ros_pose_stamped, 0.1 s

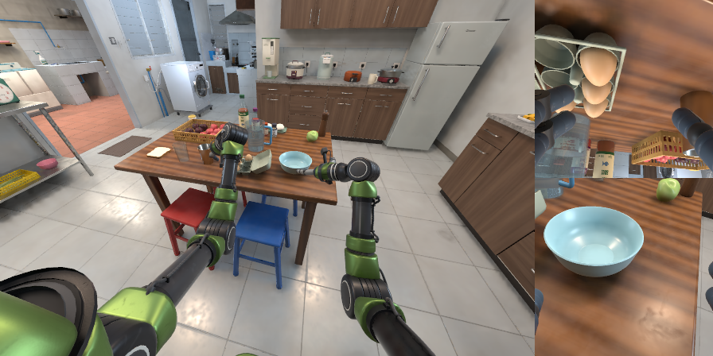R 772 -34 131, 86 26 -44, 39 -90 21, 126, tips 0 -75 146, 12 74 147, -12 74 147. L 780 375 106, 57 15 -81, -25 97 1, 77, tips 0 48 145, 12 -47 147, -12 -46 147. Head 13 38. Camera 119 21 555, 77 18 -61, 23 -97 0
right_pose: {position: {x: 0.7725, y: -0.0344, z: 0.1312}, orientation: {x: -0.818, y: -0.226, z: -0.530, w: 0.015}}
right_gripper: {position: 0.1261}
right_thumb: {thumb_x: 0.0000, thumb_y: -0.0748, thumb_z: 0.1457}
right_index: {index_x: 0.0115, index_y: 0.0736, index_z: 0.1467}
right_middle: {middle_x: -0.0115, middle_y: 0.0736, middle_z: 0.1467}
left_pose: {position: {x: 0.7796, y: 0.3754, z: 0.1064}, orientation: {x: -0.119, y: 0.943, z: 0.043, w: 0.309}}
left_gripper: {position: 0.0769}
left_thumb: {thumb_x: 0.0000, thumb_y: 0.0477, thumb_z: 0.1454}
left_index: {index_x: 0.0115, index_y: -0.0465, index_z: 0.1469}
left_middle: {middle_x: -0.0115, middle_y: -0.0462, middle_z: 0.1470}
head: {pan: 0.234, tilt: 0.657}

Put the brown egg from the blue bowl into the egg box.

right_pose: {position: {x: 0.7725, y: -0.0346, z: 0.1312}, orientation: {x: -0.818, y: -0.226, z: -0.530, w: 0.015}}
right_thumb: {thumb_x: 0.0000, thumb_y: -0.0751, thumb_z: 0.1456}
left_pose: {position: {x: 0.7468, y: 0.4010, z: 0.1204}, orientation: {x: -0.139, y: 0.940, z: 0.050, w: 0.307}}
left_gripper: {position: 0.0802}
left_thumb: {thumb_x: 0.0000, thumb_y: 0.0494, thumb_z: 0.1453}
left_index: {index_x: 0.0115, index_y: -0.0482, index_z: 0.1468}
left_middle: {middle_x: -0.0115, middle_y: -0.0478, middle_z: 0.1469}
